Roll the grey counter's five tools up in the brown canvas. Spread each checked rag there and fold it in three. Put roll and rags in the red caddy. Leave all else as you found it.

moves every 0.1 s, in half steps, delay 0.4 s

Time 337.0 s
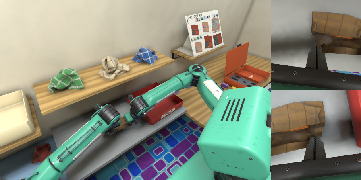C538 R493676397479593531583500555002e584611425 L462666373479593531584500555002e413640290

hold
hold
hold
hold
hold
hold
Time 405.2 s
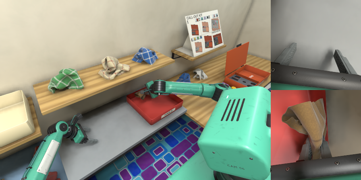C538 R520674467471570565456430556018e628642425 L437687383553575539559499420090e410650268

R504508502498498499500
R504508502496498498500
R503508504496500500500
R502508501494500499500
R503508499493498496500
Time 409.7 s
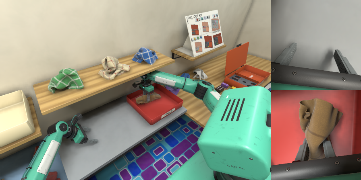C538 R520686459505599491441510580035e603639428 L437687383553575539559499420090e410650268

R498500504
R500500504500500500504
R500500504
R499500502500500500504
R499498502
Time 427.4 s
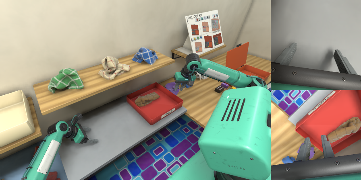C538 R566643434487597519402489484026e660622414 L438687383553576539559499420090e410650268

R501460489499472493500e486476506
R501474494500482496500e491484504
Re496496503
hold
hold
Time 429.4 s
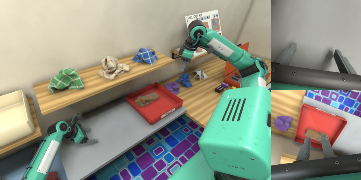C538 R564604431492599512461508408026e649596415 L438687383553576539559499420090e410650268

R473484538500466496500e463468501
R470486539500466496500e459468501
R470486540500468496500e455466499
R469486542500468496500e452464497
R468488544500468496500e449460493
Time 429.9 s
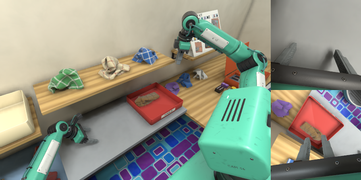C538 R558597439494599509492508401026e642586414 L437687383553576539559499420090e410650268

R466494548500468496500e443466497
R464496551497470496500e434482506
R459502555497470496500
R458508559497470496500
R462510555497474496500
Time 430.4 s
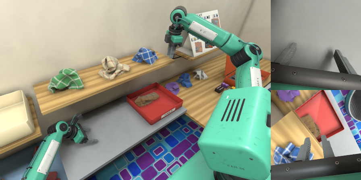C538 R549594452496600506524506403026e631576413 L437687383553576539559499420090e410650268

R469510547497478496500
R475508534497482496500
R482504525499488497500
R491502513500494500500
R497502505
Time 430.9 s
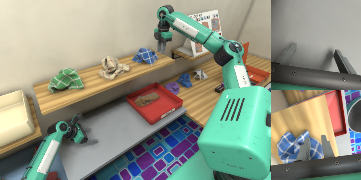C538 R537596468499600501549502413026e611575415 L437687383553576539559499420090e410650268

R502500501500498500500
R503498499
hold
hold
hold
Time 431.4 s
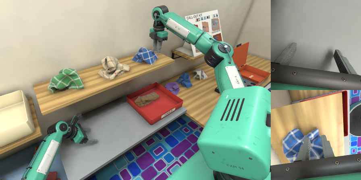C538 R534597473500600499556500417026e599576416 L437687383553575539559499420090e410650268

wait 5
R503498499502496501500
R502500505503490499500
R502500510503484499500
R500502513501478498500
R499500515504472497500
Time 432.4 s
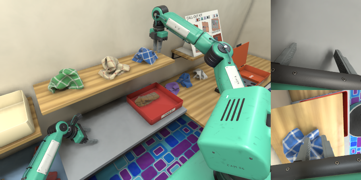C538 R534597473500600500557500418026e599576416 L437687383553575539559499420090e410650268

R498500517504470497500
R500502518504470497500
R499502520504470497500
R499502520504470497500
R499502520504470497500
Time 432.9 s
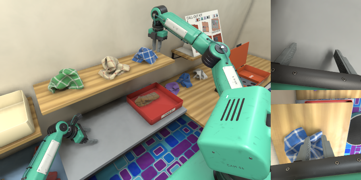C538 R533598477501600502572501431026e596577416 L437687383553575539559499420090e410650268

R498506517504468497500
R497510514505468498500
R498516512505470498500
R499518511503472499500
R497520510503472499500
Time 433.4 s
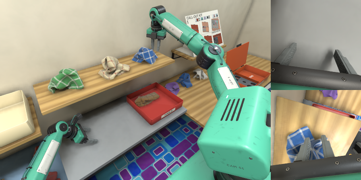C538 R532599483503600506589500455026e590578415 L437687383553575539559499420090e410650268

R498518508503476499500
R499514506503482499500
R499508502502488501500
R501504498502494501500
hold
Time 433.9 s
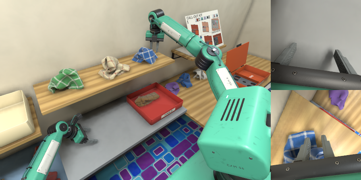C538 R531604487502600510598500482026e589580417 L437687383553575539559499420090e410650268

hold
hold
hold
hold
hold
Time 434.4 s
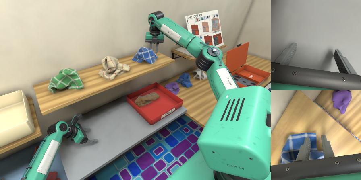C538 R530606488501599511599500490026e590582417 L437687383553575539559499420090e410650268

R501500498498500499500
R496502498496500500500
R494504499495500502500
R495506502495500502500
R495510502496500500500
R497512501496500500500
R500510500
hold
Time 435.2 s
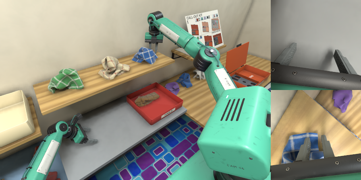C538 R529606488501600508599500490026e587582417 L437687383553575539559499420090e410650268

R504502497
hold
hold
hold
R503500495
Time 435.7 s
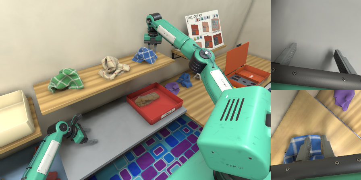C538 R528609490501600505600500490026e582584417 L437687383553575539559499420090e410650268

R503502495
hold
R502504496
R502506496
R504500497
hold
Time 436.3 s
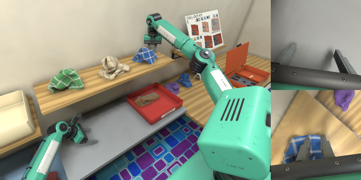C538 R528609489501600505599500490026e583584417 L437687383553575539559499420090e410650268

R502500496
hold
hold
hold
hold
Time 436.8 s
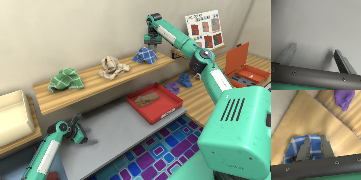C538 R528609490500600505599500490026e582584417 L437687383553575539559499420090e410650268

R502502496
hold
R504504497
R506504497500500500496
R508504497
R508504497500500500495
R508504497
R511504497500500500495
R513504498
R514504499500500500496
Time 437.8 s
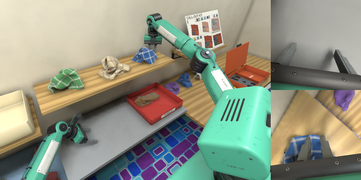C538 R528609489500600505599500490022e583584417 L437687383553575539559499420090e410650268

R513504498
R510504498501500498497
hold
R504504500498500499497
hold
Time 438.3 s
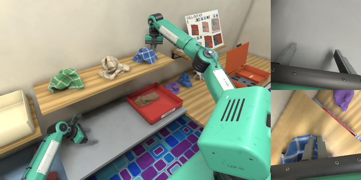C538 R530609489500600505600501490008e587584418 L437687383553575539559499420090e410650268

hold
R505504498502500501504
hold
R504504500500500500500
R503504499
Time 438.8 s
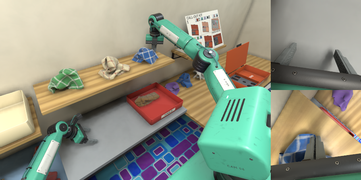C538 R531609489500600505600500490002e587584418 L437687383553575539559499420090e410650268

hold
hold
R503502499500500500490 L503498499500500500470
R504500497
R504496497503502499500 L504496497
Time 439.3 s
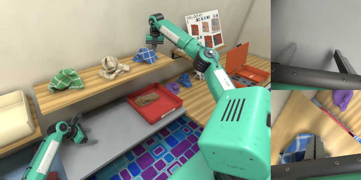C538 R531609489500600505600500490002e587584418 L437687383553575539559499420090e410650268

R504490497504502500500 L505494496
R504480493507502504500 L506494494
R506470489509504505500 L506494494503500499500
R507462486509506505500 L509490491
R506456480510506507500 L510490489502500496500
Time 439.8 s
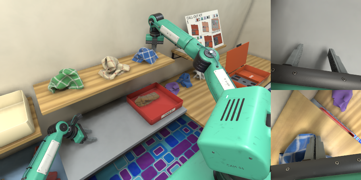C538 R531608489501600506599500489002e588583418 L438686383553575539559499420060e410650268

R507452474511508508500 L513488489502500496500
R511448467512512511500 L516486486502500496500
R513444459513514514500 L520482483504500497500
R514442456513516514500 L523480483504500497490
R513442450511516513500 L525476479503500495500
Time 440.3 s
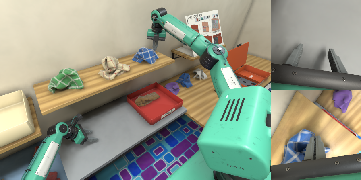C538 R532598485496599516599507484002e598578417 L440684380555574540559499420060e410650265

R512446447510516515500 L527476478504502493500
R511450445509516516500 L528474476506502494500
R511454440509518516500 L531472476506500494500
R510460435508518515500e539482482 L536470474504502493500
R506468429503518515500 L537466472504502493500e497488480
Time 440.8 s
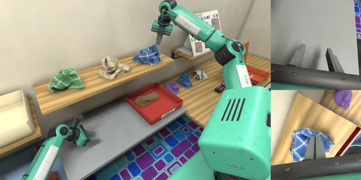C538 R534584474488595528594520473002e611573414 L446680376557571542559500419050e409650261

R504474423503518515500 L537464472506502494500
R504480420503520515500 L537464472506502494500
R501482417501520516500 L540466471505502491500
R501486417498518517500 L540466471505502491500
R501490417499518515500 L541464474506502494500
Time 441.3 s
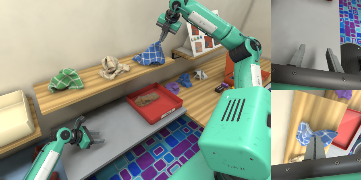C538 R536574457479590538584536459002e624569410 L455671369562565544558500419050e409648254

R500492419500518513500 L541462474506502494500
R497496419501514512500e510484485 L541462474505502491500
R495500423499512511500e508482484 L542460477505502491500
R495506425497512510500 L541460479506502494500
R493510424498510508500 L540462480506502494500
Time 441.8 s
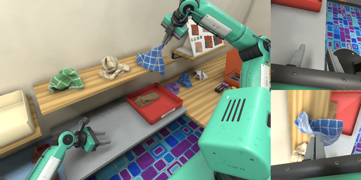C538 R536570432473586544567549444002e633566405 L467661361567558547557500418050e409646246

R492512426499508506500 L539462482504502493500
R493514428500506504500 L537460486504502493500
R492514430500506504500 L535464489504504493500
R493514433499506506500 L532466490504504493500
R492514437499506506500e491480484 L527470492505502496500
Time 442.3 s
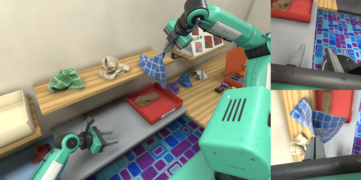C538 R534572411471584546557554438002e634561402 L477651356571551548556500417050e409645244

R493512440500506504500 L524476492504500497500e499494506
R496510448500506504500 L519480494502502496500e497492505
R496508457 L514484496502502496500
R498508470499502502500 L510488498
R500504479499502502500 L508492497
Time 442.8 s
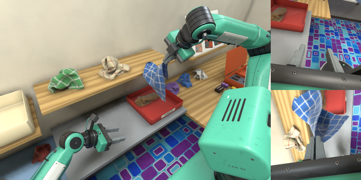C538 R532576395470582548551556435002e632557398 L485643354574546548554500416050e408644245

R500500487 L508494497
R502500492 L505496498501500498500
hold
hold
L503498499
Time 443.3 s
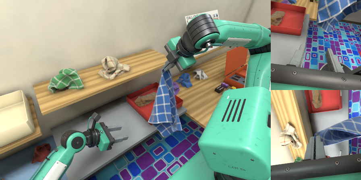C538 R531578385470582549547557433002e630553395 L488640353576544548554500416050e408643246

hold
hold
hold
hold
hold
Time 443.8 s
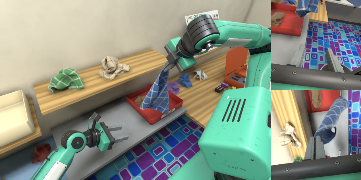C538 R531578385470582549548557433002e630553395 L488639353576544548554500416050e408643246

hold
hold
hold
hold
hold
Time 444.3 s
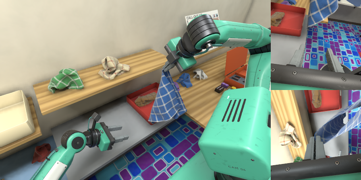C538 R531578385470582549548557433002e630553395 L488639353576544548554500416050e408643246

hold
hold
hold
hold
hold
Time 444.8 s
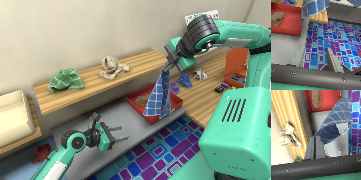C538 R531578385470582549548557433002e630553395 L488639353576544548554500416050e408643246

hold
hold
hold
hold
hold
